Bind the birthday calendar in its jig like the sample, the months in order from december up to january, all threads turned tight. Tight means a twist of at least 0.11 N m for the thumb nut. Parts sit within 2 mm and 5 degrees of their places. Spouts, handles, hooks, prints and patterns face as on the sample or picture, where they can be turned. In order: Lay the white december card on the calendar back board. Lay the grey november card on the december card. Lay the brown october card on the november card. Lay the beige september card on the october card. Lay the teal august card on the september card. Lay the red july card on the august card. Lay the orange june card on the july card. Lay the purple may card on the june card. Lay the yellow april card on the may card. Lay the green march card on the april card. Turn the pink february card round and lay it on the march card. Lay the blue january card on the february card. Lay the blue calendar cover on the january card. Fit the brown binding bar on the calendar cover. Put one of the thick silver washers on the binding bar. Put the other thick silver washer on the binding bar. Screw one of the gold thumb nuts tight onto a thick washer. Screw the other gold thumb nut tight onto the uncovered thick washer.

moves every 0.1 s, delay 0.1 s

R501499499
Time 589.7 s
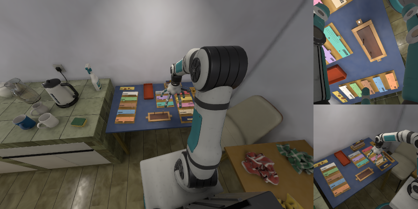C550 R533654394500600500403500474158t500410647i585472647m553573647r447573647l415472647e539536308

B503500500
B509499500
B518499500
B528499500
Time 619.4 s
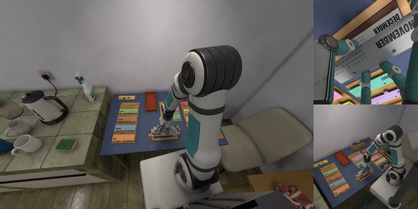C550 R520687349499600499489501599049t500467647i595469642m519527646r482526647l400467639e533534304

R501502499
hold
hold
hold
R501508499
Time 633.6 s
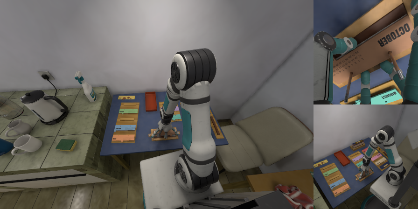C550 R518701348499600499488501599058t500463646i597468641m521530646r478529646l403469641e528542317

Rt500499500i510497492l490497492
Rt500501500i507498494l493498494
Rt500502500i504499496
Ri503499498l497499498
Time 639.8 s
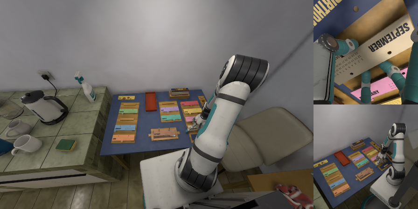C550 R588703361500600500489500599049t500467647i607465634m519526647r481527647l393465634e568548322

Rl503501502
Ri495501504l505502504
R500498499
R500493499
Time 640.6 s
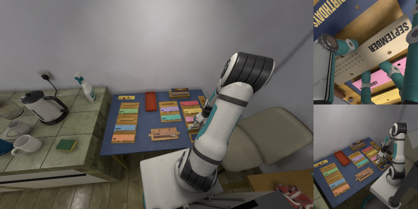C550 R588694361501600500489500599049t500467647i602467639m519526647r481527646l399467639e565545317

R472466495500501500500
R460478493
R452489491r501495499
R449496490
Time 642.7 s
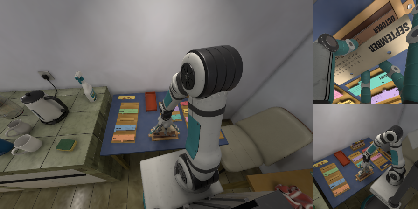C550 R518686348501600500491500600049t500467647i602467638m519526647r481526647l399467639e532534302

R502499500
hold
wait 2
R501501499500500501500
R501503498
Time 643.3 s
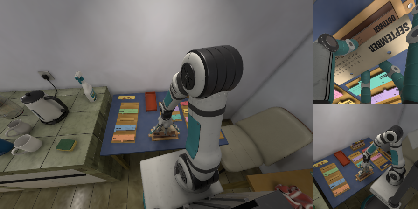C550 R518686349501600500491500600049t500467647i602467638m519526647r481526647l399467639e532534302

R501504498
R501503499
R501503500
R501503500
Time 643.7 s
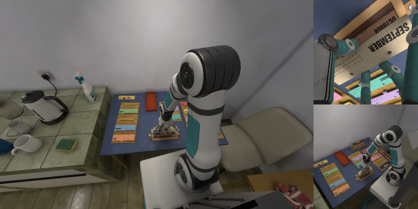C550 R518687348500600500491500600049t500467647i602467638m519526647r481526647l399467639e532534304

Rm499494498r500496499
hold
hold
R501507499
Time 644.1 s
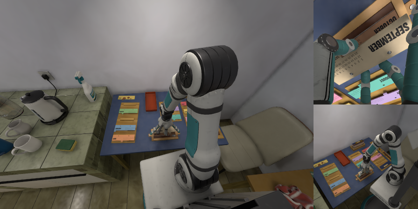C550 R518688348500600500491500600049t500467647i602467638m519525647r480526647l399467639e532535305

R501516499499500501500
R500522499
R501523499
R501518499
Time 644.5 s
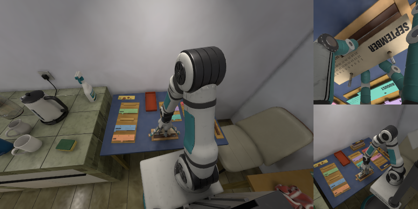C550 R518696348499600499491501600049t500467647i602467638m519525647r480526647l399467639e530538311

R501511499
R501504499
R501501499
hold
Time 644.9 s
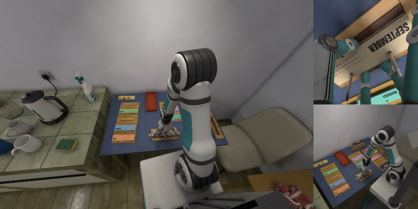C550 R518700348499600499491501600049t500467647i602467638m519525647r480526647l399467639e528541317

hold
Rt500505499i501500499m499496499r501497499
Rt500502500i501500500m500499500r500499500
Rt500499500m500501500r500501500
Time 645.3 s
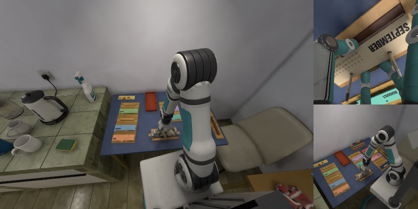C550 R518700348499600499491501600049t500467647i601467639m519525647r481526647l399467639e528541317

Ri501500499r499501500
Rm501500500
Rt500499500m501501500r499501500
Rt500497500m503502500r498502500
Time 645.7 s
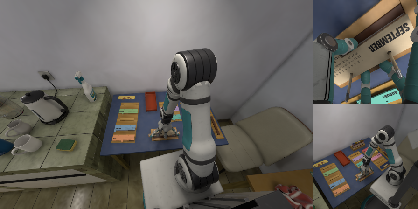C550 R518700348499600499491501600052t500465647i602467638m520527647r480528647l399467639e528541317

Rt500494500i503499498m505506500r496505500l496499497
Rt500496500i507497495m504505500r497504500l492497494
Ri508497493l492497493
Rm500501500l492497493
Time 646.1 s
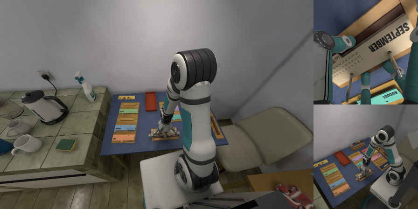C550 R518700348499600499491501600063t500460647i607465635m524532647r477532647l394466636e528541317

hold
hold
Rl498500498
Ri503499498l499500499
hold
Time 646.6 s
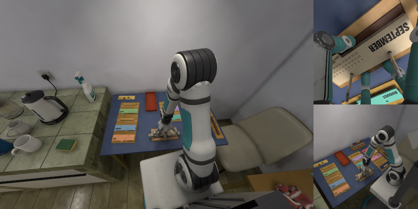C550 R518700348499600499491501600064t500460647i608465633m524532647r476532647l388464630e528541317

Ri504499496
R501498499
R501496499
R501489499
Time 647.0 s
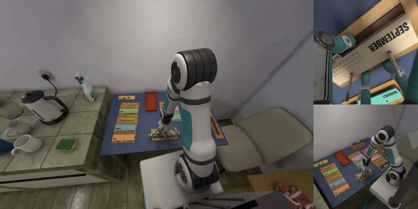C550 R518700348499600499491501600064t500460647i612464630m524532647r476532647l388464629e528541316

R501481499
R501471499
R501465500
R503468504
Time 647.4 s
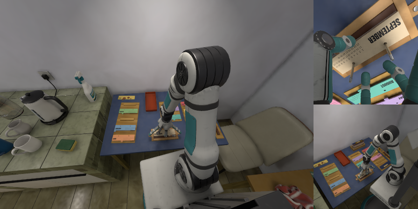C550 R518690348499600499491501600064t500460647i612464630m524532647r476532647l388464629e531537309

R506477511
R512487525
R518495537
R522500545
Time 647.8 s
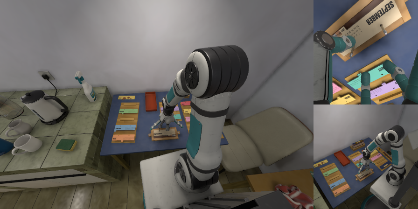C550 R522682358499600499491501600064t500460647i612464630m524532647r476532647l388464629e535534305

R524502548
R523507548501500499500
R521513544
R516520533
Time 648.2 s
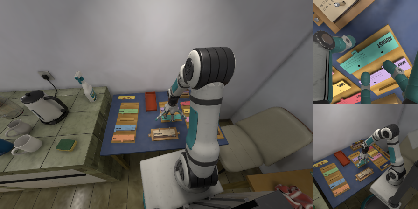C550 R530684377499600499491501600064t500460647i612464630m524532647r476532647l388464629e537539314

R511523520501499500500
R506519509
R502512503
R500506500
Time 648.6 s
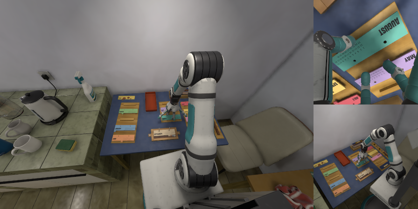C550 R534694385499600499490501600064t500460647i612464630m524532647r476532647l388464629e538547327

hold
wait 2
R501499499
R501500499
R501506499
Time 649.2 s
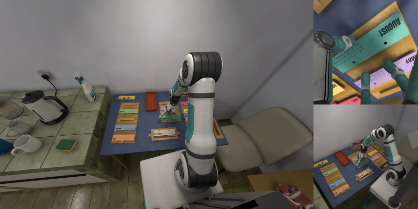C550 R534694385499600500490500600064t500460647i612464630m524532647r476532647l388464629e538548327

R501512499500500499500
R500516499
R500515499
R501511500
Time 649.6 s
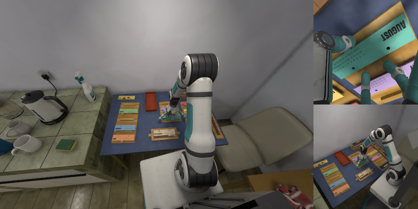C550 R534701385500600499490501600064t500460647i612464630m524532647r476532647l388464629e538551331

R501506499
R500502499
hold
hold
hold
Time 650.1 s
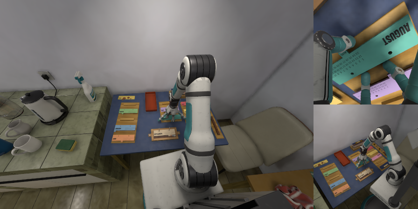C550 R534703385500600500490500600064t500460647i612464630m524532647r476532647l388464629e538552332

Rt500505500m497496500r503497500
Rt500506500m496495500r504496500
Rt500506500m496495500r503496500
Rt500506500m496495500r503495500
Rt500506500m496495500r503495500
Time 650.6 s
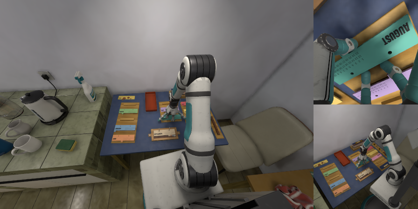C550 R534702385500600500490500600052t500466647i612464630m520528647r480528647l388464629e538552332

Rt500502499m499498499r501499499
Rt500505497i499500501m498496497r502497498l501500501
Rt500507497i495501504m497495497r503496498l506502505
Ri494502505
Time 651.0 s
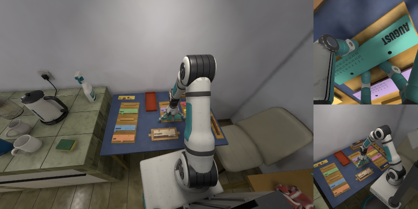C550 R534702385500600500490500600049t500468647i611464631m519527646r481527647l389464631e538552332

Ri494502505m498495499r502496499l506502505
Ri494502505l506502505
Ri494502505l506502505
Ri494502504r501495498l506502504
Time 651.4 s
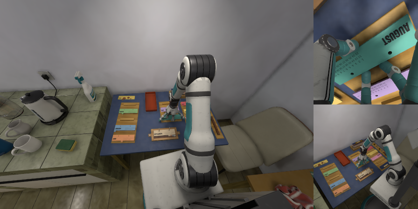C550 R534702385500600500490500600049t500468647i603466637m519527647r481527647l397467637e538552332

R501496500i494502504
R501490500
R501481499i496501502l504501502
R500470499
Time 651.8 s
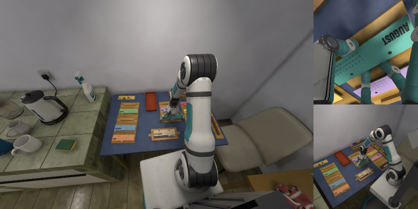C550 R534700385500600500490500600049t500468647i598468641m519527647r481527646l401468640e538551331

R500465498
R499466495
R495473486
R488482472
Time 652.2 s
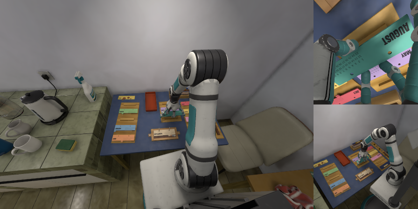C550 R533685382500600500490500600049t500468647i595469642m519527647r481527646l404469641e538542319

R482490461500501499500
R480495454
R479498452
R480499453499500500500
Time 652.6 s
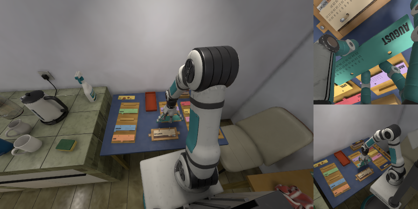C550 R526682366502600500491500600049t500468647i595469642m519527647r481527646l404469641e536537310

R482502458
R486505466
R491507477499501500500
R496508488m499494498r501496499
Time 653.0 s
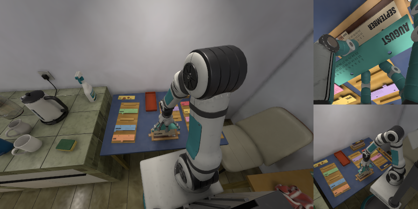C550 R518684349502600500492501600049t500468647i595469642m519527647r481527646l404469641e533533301

R499506495
hold
R501500500
hold
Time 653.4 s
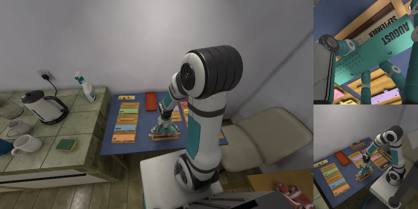C550 R518686348502600499492501600049t500468647i595469642m519526647r481527646l404469641e532534302

hold
R501501501500499502500
R502503501500499503500
R502504501
R501503500
